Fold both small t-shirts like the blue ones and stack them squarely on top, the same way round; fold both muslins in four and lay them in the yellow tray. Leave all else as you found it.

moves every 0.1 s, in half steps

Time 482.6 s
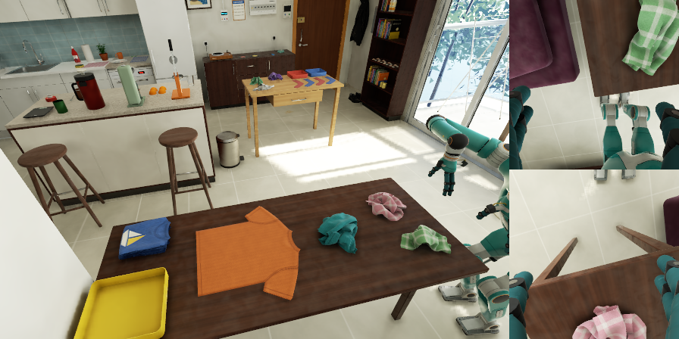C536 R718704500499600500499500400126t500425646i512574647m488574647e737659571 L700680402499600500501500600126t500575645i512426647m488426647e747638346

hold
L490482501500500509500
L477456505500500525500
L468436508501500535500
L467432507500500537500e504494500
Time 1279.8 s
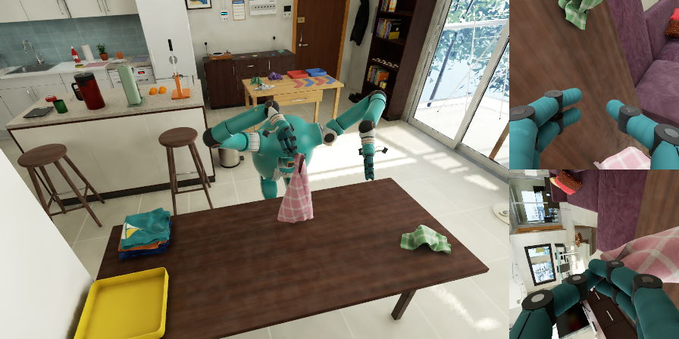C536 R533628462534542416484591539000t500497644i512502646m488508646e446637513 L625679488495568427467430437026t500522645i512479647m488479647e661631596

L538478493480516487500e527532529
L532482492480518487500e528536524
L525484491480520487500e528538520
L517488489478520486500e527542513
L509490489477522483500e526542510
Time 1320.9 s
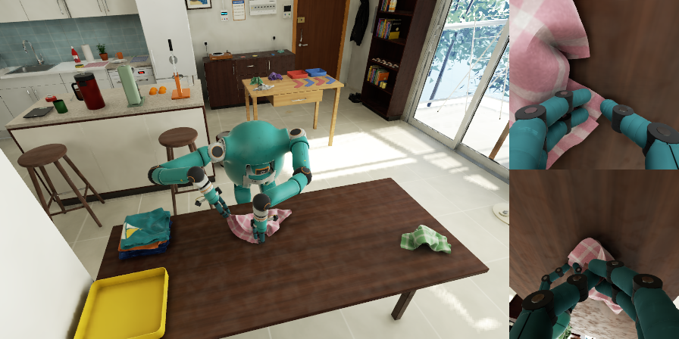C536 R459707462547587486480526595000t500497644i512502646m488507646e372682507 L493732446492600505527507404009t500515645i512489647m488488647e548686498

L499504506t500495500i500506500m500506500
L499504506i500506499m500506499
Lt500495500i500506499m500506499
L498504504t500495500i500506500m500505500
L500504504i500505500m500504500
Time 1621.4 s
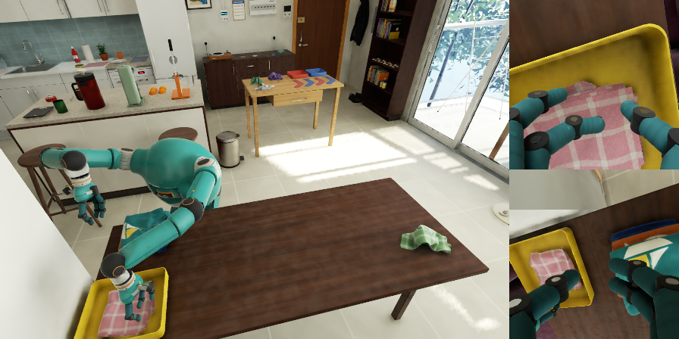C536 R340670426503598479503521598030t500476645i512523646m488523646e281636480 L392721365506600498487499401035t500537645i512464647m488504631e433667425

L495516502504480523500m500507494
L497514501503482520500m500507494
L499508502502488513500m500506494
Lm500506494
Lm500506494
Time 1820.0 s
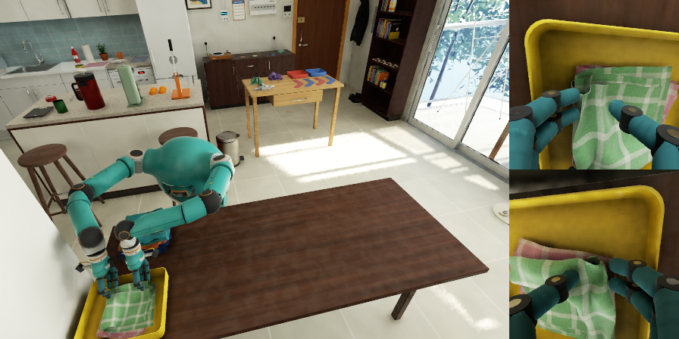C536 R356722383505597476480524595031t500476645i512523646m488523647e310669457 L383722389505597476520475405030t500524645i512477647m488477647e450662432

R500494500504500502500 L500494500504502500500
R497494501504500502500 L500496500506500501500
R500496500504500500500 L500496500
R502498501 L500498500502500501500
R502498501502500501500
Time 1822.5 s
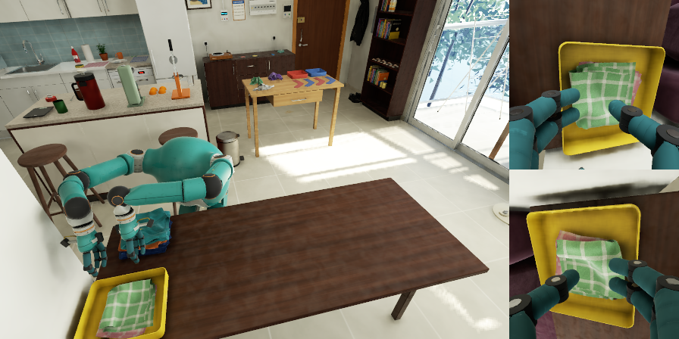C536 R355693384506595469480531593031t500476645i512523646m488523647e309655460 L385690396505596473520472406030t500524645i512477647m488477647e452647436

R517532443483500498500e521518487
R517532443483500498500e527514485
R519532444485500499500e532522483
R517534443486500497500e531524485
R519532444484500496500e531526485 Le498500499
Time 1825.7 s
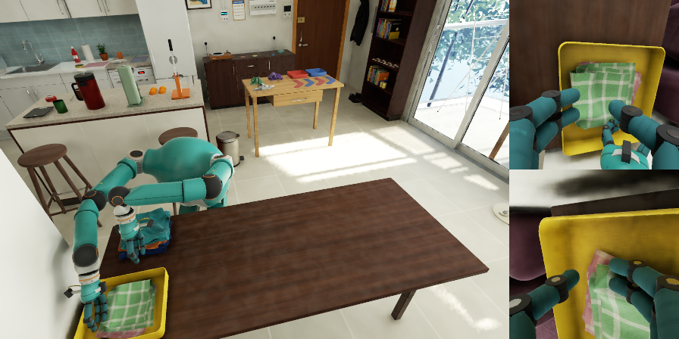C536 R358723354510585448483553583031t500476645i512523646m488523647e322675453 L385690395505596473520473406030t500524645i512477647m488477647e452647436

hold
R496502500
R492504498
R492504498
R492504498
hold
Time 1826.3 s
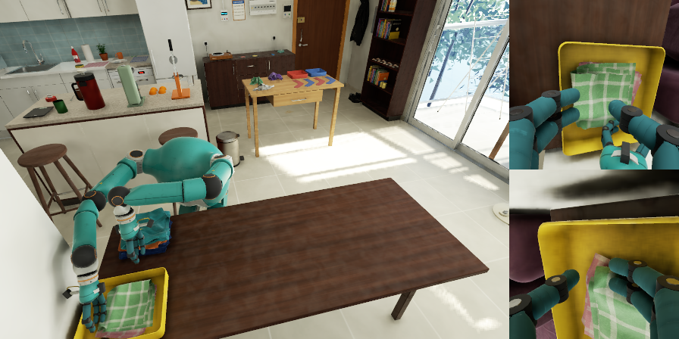C536 R356724354510585448483553583031t500476645i512523646m488523647e322676454 L385690395505596473520473406030t500524645i512477647m488477647e452647436

hold
hold
hold
R500490500
R497478501
R497472501
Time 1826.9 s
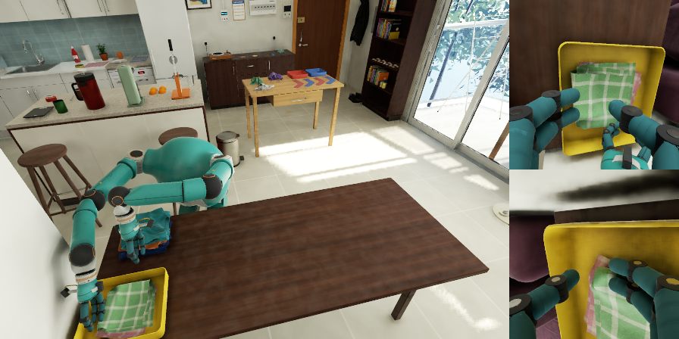C536 R355721354510585448483553583031t500476645i512523646m488523647e321675454 L385690395505596473520473406030t500524645i512477647m488477647e452647436

R497474501
R499470506503500499500
R501464514506500501500
R504460518506500501500
R504462518506500501500e497472505
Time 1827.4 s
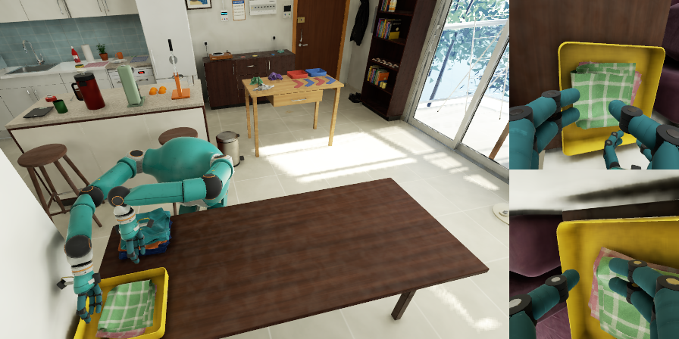C536 R355712357510587451483550585031t500476645i512523646m488523647e321670454 L385690395505596473520473406030t500524645i512477647m488477647e452647436

R504464518506500501500e501468503
R505464516506500501500
R503478511
R500492504
L500500500
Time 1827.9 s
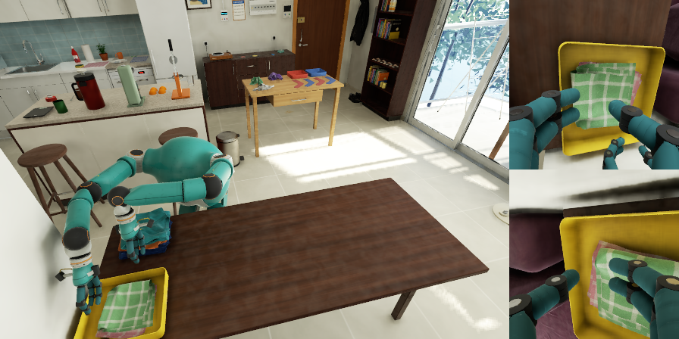C536 R356706360509588454482547586031t500476645i512523646m488523647e321665455 L385690395505596473520473406030t500524645i512477647m488477647e452647436

hold
R500498504502500501500
R499486527506500501500
R495470550511500501500
R495462563512500502500
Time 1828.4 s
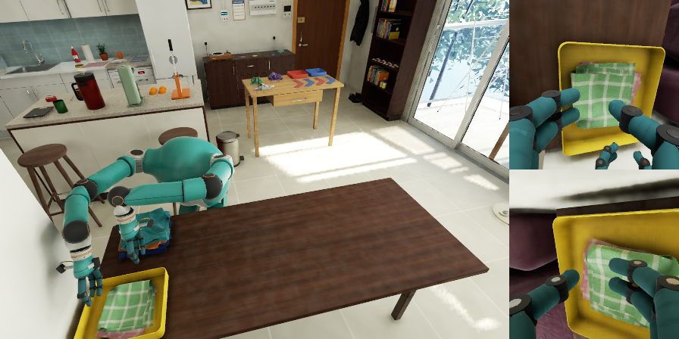C536 R355702368508591458482542589031t500476645i512523646m488523647e317662456 L385690395505596473520473406030t500524645i512477647m488477647e452647436

R496462566514500503500
R497462564515500501500
R497462564515500501500
R496462566515500501500e477470517
R496464562514500503500e481470517
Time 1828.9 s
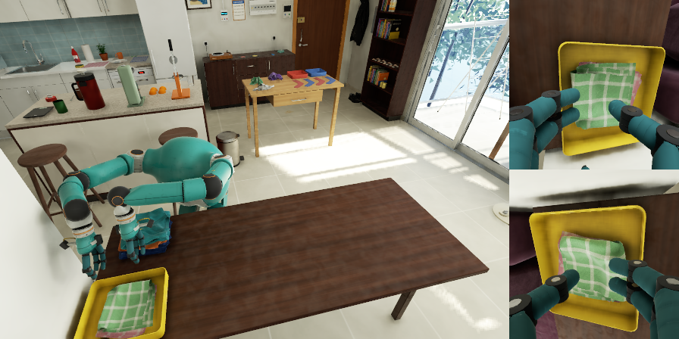C536 R354692386506595470481531593031t500476645i512523646m488523647e308655461 L385690395505596473520473406030t500524645i512477647m488477647e452647436

R496478537510500503500
R500492512504500500500
hold
hold
R497484530501502498500t500495500i500504500m500505500 L502484529501502498500t500504500i500496500m500496500
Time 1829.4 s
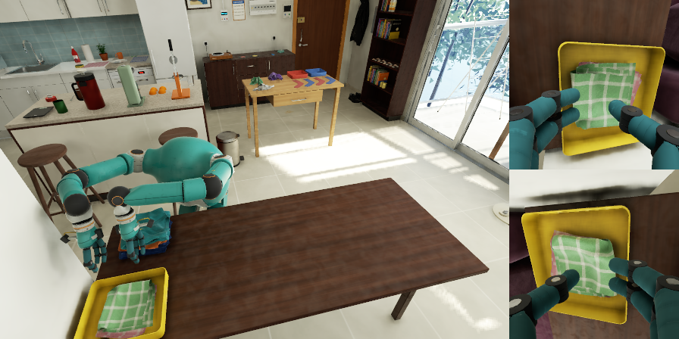C536 R354690389506596473480527594031t500476645i512524646m488523647e307653462 L385690396506596473519473406030t500524645i512477647m488477647e452647436

R496468562501504498500t500487500i500513500m500513500 L506468556501504498500t500513500i500488500m500487500
R493460574501506498500t500479500i500520500m500521500 L504460568498506499500t500520500i500480500m500479500
R496462573501506498500t500475500i500526500m500526500 L505462566501506498500t500525500i500474500m500474500
R495462571501506498500t500473500i500528500m500528500e466472534 L505462565501506498500t500526500i500472500m500472500
R495462571501506498500t500482500i500522500m500521500 L505464565501504498500t500521500i500478499m500478499
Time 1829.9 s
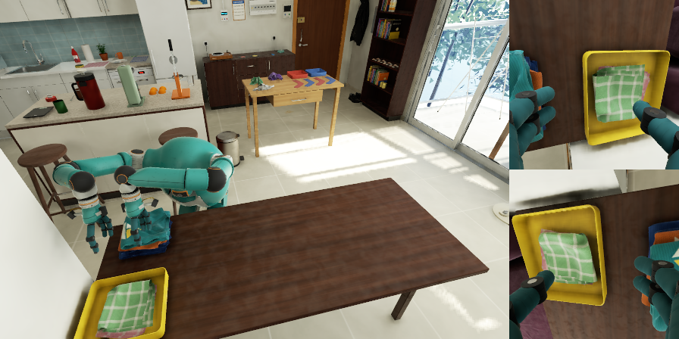C536 R352680409505596472486528595093t500445646i512554647m488555647e296648470 L387680414505596472514472405091t500554646i512446647m488446648e456641439

R494462572501506498500t500486499m500513499 L505462566501504498500e506468517
R494462572501504498500 L505462565502506496500t500507499
R495466568501504498500t500496500 L506468563501506498500t500503500
R495472563501506498500 L507472561499506497500
R494474561499506497500t500501500 L508474559499506497500
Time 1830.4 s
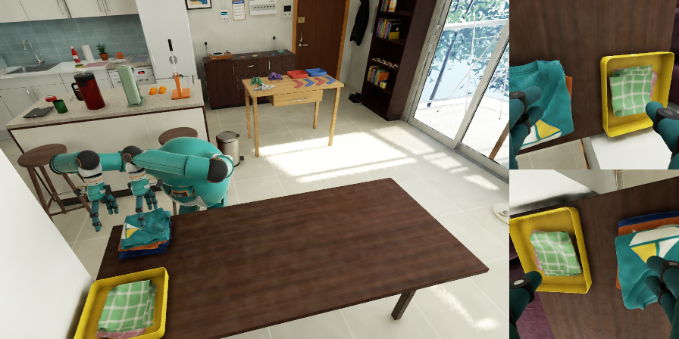C536 R350671428505596472491529595111t500435646i512563647m488563647e288643479 L388671431506596472508471405110t500564646i512438646m488437646e458634443

R493474562499506497500t500501500e476482535 L507474561499504497500
R492474564499506497500e478480536 L507474561499504497500
R495472563499504497500e480486532 L507474561499506497500
R495474563499504497500e483486532 L507474561499506497500
R495476559501506498500 L506476556499506497500
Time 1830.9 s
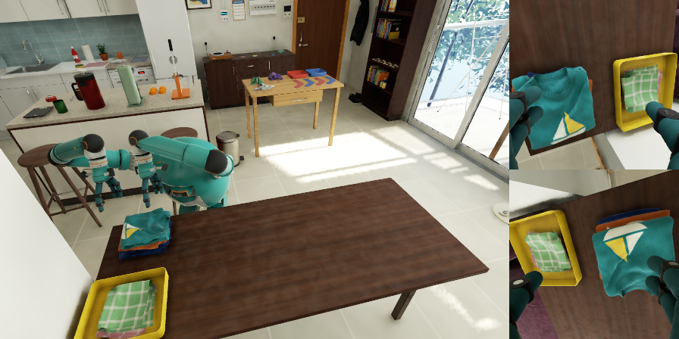C536 R348664445506595469497531595110t500436645i512563647m488563646e282639488 L391664448506595470503470405110t500564646i512438646m488437646e458627448

R496484537501504498500 L504486534
hold
L501500498
hold
hold
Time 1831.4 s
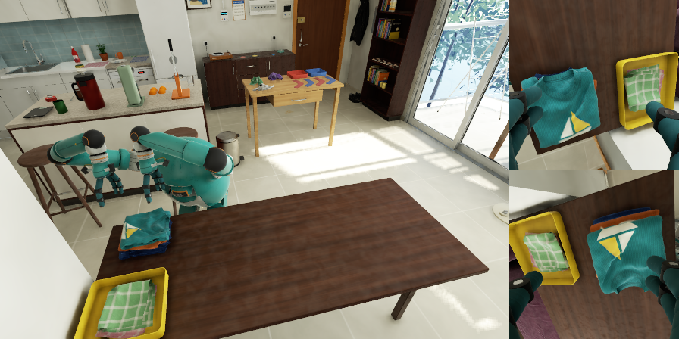C536 R348663448506595470498530595110t500436645i512563647m488563646e281638490 L391663450506595470502470405110t500564646i512438646m488437646e458625449

hold
R500500500
hold
hold
hold
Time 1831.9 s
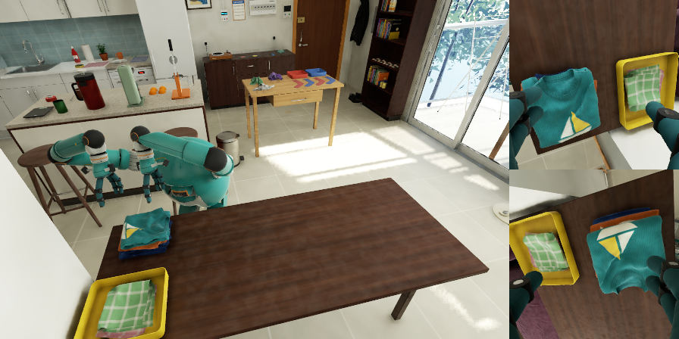C536 R348663448506595470498530595110t500436645i512563647m488563646e281638490 L391663450506595470502470405110t500564646i512438646m488437646e458625449

hold
hold
hold
hold
hold
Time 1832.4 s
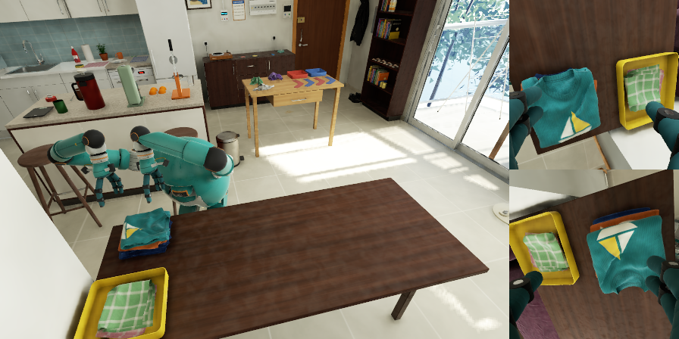C536 R348663448506595470498530595110t500436645i512563647m488563646e281638490 L391663450506595470502470405110t500564646i512438646m488437646e458625449

done
